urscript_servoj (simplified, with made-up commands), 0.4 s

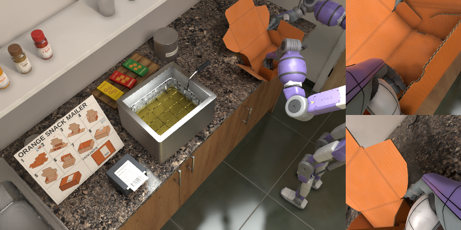R joints 51 21 -18 46 89 -69 26, 573 -127 990, -19 96 -20, 86 6 -51, 96, tips 16 -8 123, 20 102 125, 4 106 125, -12 107 122. L joints 44 22 -46 100 31 -88 27, 437 53 934, -23 8 -97, -90 35 24, 52, tips 16 -13 124, 21 -79 125, 4 -81 125, -13 -77 121. Torso joints 535. Base. Camera 24 1225 2234, 38 -40 -83, -73 -68 -1
right: servoj([0.8961, 0.3740, -0.3134, 0.8064, 1.5595, -1.2051, 0.4539])
right: rq_move(0)
right: set_thumb([0.016, -0.008, 0.123])
right: set_index([0.020, 0.102, 0.125])
right: set_middle([0.004, 0.106, 0.125])
right: set_ring([-0.012, 0.107, 0.122])
left: servoj([0.7637, 0.3779, -0.7990, 1.7459, 0.5411, -1.5380, 0.4701])
left: rq_move(117)
left: set_thumb([0.016, -0.013, 0.124])
left: set_index([0.021, -0.079, 0.125])
left: set_middle([0.004, -0.081, 0.125])
left: set_ring([-0.013, -0.077, 0.121])
set_torso([0.535])
set_base([0.000, 0.000, 0.0000])

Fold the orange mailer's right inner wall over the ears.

right: servoj([0.8273, 0.3896, -0.3073, 0.9550, 1.5747, -1.2366, 0.5226])
right: set_index([0.022, 0.107, 0.124])
left: servoj([0.7663, 0.3729, -0.8051, 1.7217, 0.5517, -1.5479, 0.4607])
left: rq_move(119)
left: set_thumb([0.015, -0.015, 0.124])
left: set_index([0.021, -0.080, 0.125])
left: set_middle([0.004, -0.082, 0.125])
